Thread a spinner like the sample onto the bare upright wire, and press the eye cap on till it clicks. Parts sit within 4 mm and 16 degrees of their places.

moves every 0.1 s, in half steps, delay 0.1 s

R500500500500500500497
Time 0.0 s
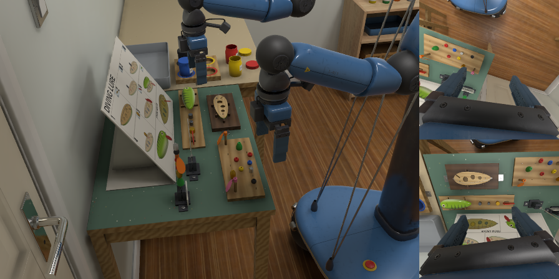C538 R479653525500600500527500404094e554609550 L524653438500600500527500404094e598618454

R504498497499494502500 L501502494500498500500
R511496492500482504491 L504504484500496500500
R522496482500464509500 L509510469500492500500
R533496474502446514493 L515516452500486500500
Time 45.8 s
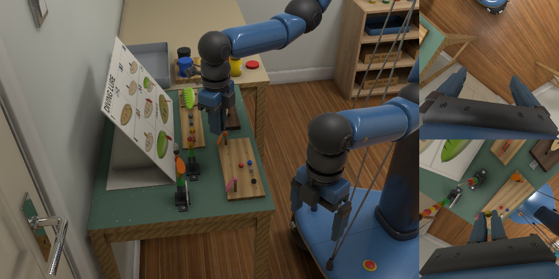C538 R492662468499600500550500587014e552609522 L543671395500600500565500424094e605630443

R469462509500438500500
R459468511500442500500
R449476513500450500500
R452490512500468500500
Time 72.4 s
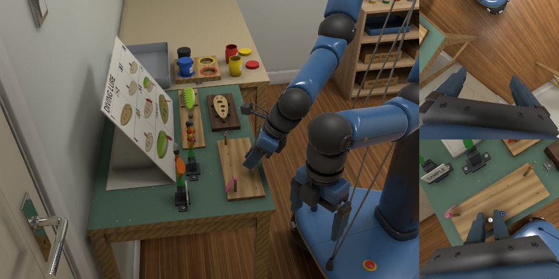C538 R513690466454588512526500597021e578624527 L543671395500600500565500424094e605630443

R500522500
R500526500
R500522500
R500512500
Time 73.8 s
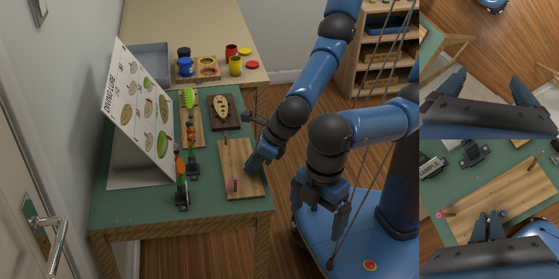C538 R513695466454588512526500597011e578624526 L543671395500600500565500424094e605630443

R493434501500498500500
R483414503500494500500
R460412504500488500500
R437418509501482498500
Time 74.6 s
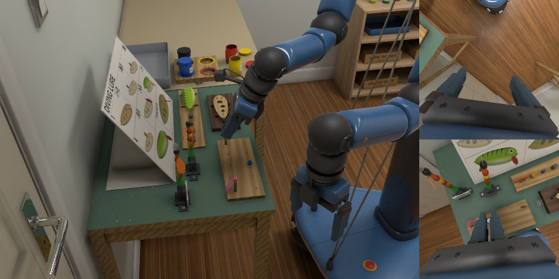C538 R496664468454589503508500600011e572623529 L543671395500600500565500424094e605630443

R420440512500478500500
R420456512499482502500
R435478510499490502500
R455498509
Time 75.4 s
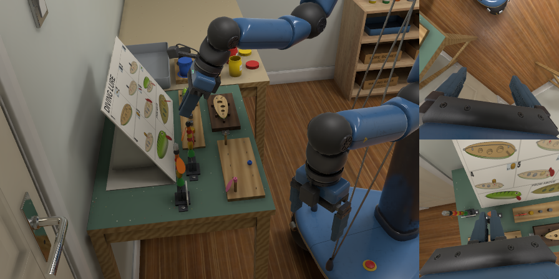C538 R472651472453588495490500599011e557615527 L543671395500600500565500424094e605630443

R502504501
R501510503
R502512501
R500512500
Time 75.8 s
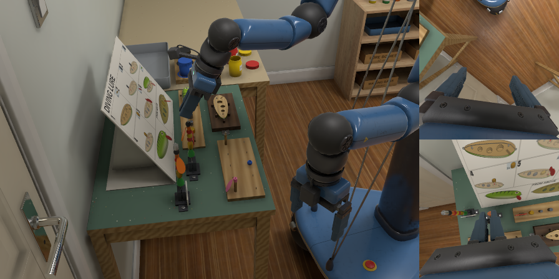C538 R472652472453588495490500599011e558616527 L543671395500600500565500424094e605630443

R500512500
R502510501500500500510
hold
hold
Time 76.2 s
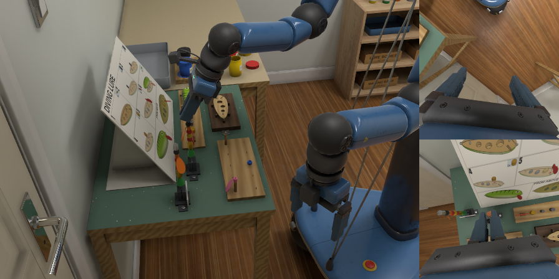C538 R472655472453588495490500599011e558616527 L543671395500600500565500424094e605630443

hold
R500500500
hold
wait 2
R500486500
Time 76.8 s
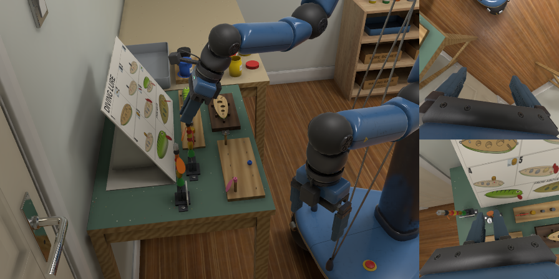C538 R472655472453588495490500599021e558616527 L543671395500600500565500424094e605630443

R500472500501500498487
R502472501501500489500
R504478502503500481500
R502488501504500473500
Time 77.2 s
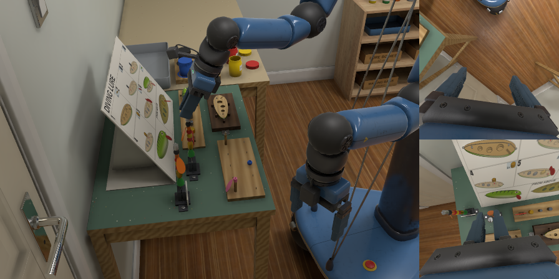C538 R472651472456590495490500599021e556615526 L543671395500600500565500424094e605630443

R504500500504500469500
R504502500503500468500
R504500500503500468500
R506502501502500470500
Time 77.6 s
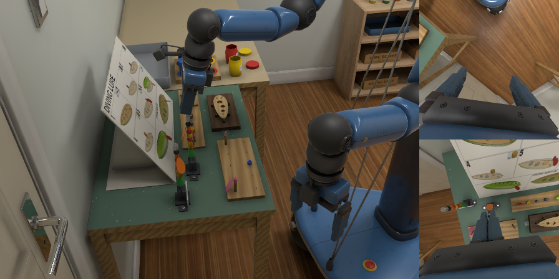C538 R473650472477597498490500599007e548606523 L543671395500600500565500424094e605630443

R506504501503500472500
R504506502504500479500
R504506502502500487500
hold
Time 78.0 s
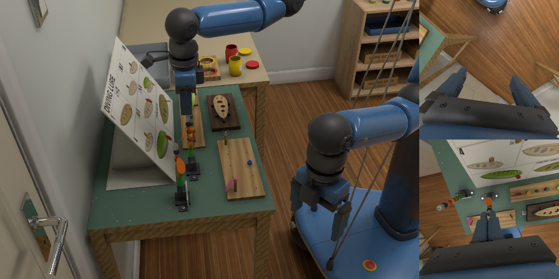C538 R474651472497600500490499599007e539595519 L543671395500600500565500424094e605630443

hold
hold
hold
R501508498
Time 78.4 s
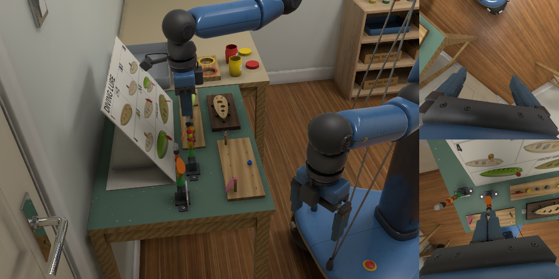C538 R474651472500600500490500599007e539594519 L543671395500600500565500424094e605630443

R501516498498500499500
R500518500
R499518502
R502522501
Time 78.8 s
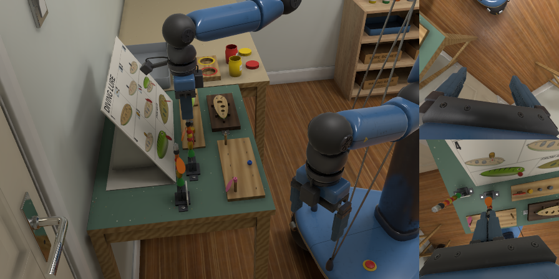C538 R474654472500600500490500599007e538594519 L543671395500600500565500424094e605630443

R502530501
R501536503
R501542503
R501542503
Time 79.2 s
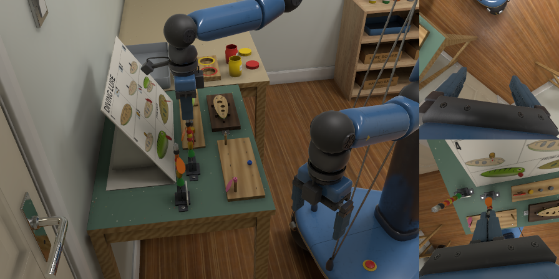C538 R474654472499600499490501599007e538594519 L544670396500600500565500424094e605630443

hold
hold
R502532501
R502520501
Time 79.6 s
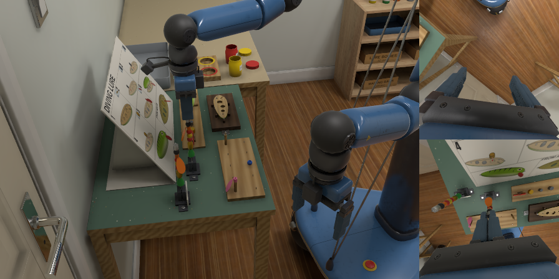C538 R474654472499600499490501599007e538593519 L544670396500600500565500424094e605630443

R502508501
R502498501501500498513
R502494501
hold
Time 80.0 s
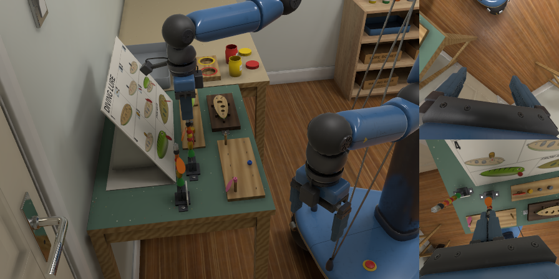C538 R474654472500600500490500599007e538594519 L543671395500600500565500424094e605631443

hold
hold
hold
R498502499
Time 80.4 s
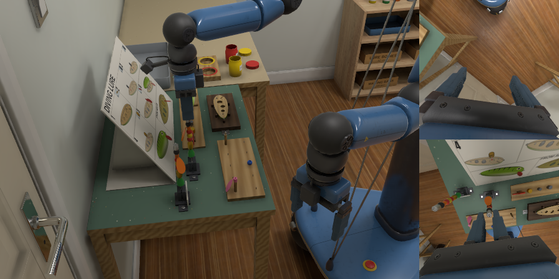C538 R474653472500600500490500599020e539595519 L544671395500600500565500424094e605630443

R498508499
R500512500
R500512500
R500510500
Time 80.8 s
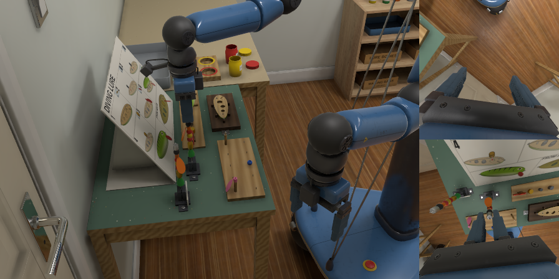C538 R474655472500600500490500599020e538594519 L543671395500600500565500424094e605630443

hold
hold
R500500500500500500489
hold
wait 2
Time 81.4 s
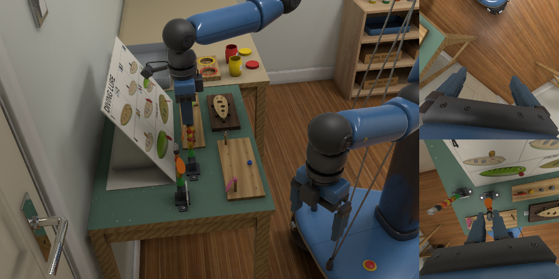C538 R474656472500600500490500599020e538594519 L543671395500600500565500424094e605630443

hold
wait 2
R501496498500500500497
R501494498
R501492498
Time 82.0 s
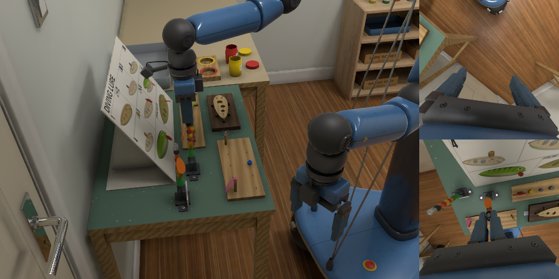C538 R474656472500600500490500599011e538594519 L543671395500600500565500424094e605630443

hold
hold
R501496498
R501498498500500500515
hold
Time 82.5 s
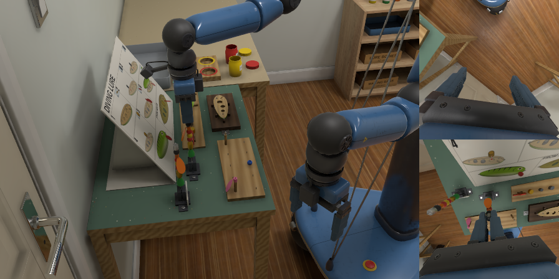C538 R474656472500600500490500599011e538594519 L543671395500600500565500424094e605630443

hold
hold
hold
hold
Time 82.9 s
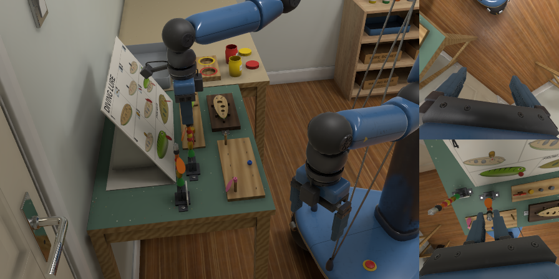C538 R474656472500600500490500599026e538593519 L543671395500600500565500424094e605630443

R501500503500500500505
R501488503
R504472502499500502512
R515456501498500508500
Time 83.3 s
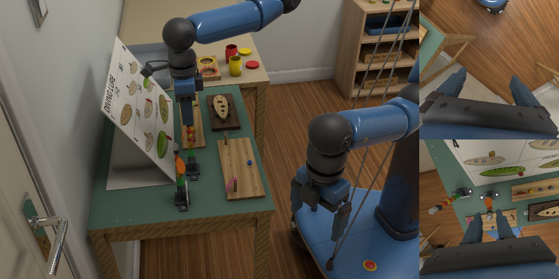C538 R474655472500600500490500599031e538594519 L543671395500600500565500424094e605630443

R530450504499500515505
R545468504499500524500
R557488506498500530505
R563498509497500532500
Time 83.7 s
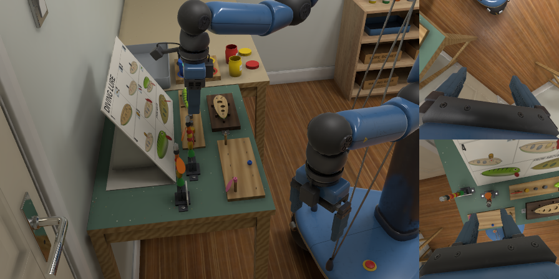C538 R480646472488599499490500599048e547605522 L543671395500600500565500424094e605630443

R561500508497500532505
R557500506497500532500
R553498506496500530500
R539498506498500521500
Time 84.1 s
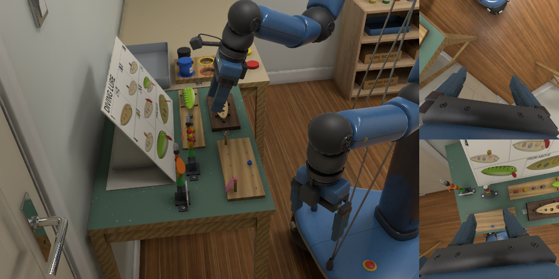C538 R493645474464593496489500599058e566621529 L543671395500600500565500424094e605630443

R523498503500500513500
R511500501
hold
hold
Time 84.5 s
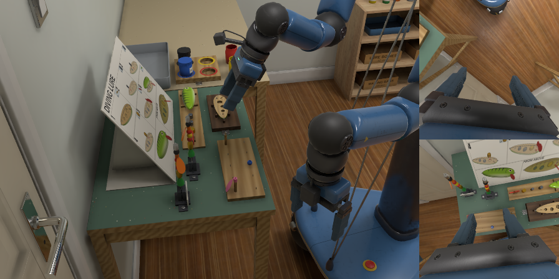C538 R499645475453588495489500599058e573626533 L544671395500600500565500424094e605630443

hold
hold
hold
hold
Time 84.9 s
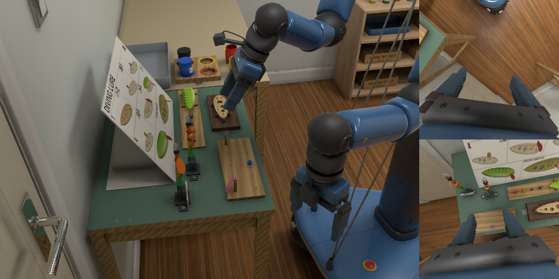C538 R499645475454588495490500599058e573626533 L543671395500600500565500424094e605630443

hold
hold
hold
hold
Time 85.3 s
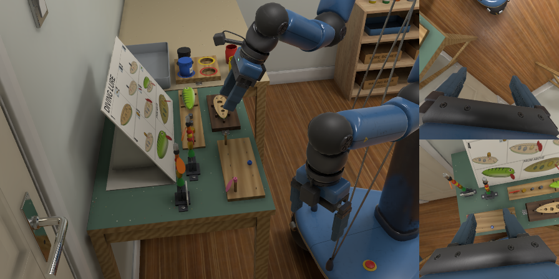C538 R499645475454589495490500599058e573626533 L543671395500600500565500424094e605630443

hold
hold
hold
hold
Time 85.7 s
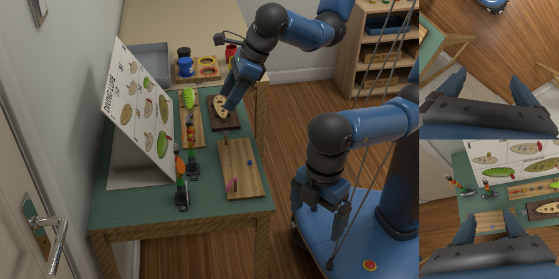C538 R499645475454589495490500599058e573626533 L543671395500600500565500424094e605630443

done
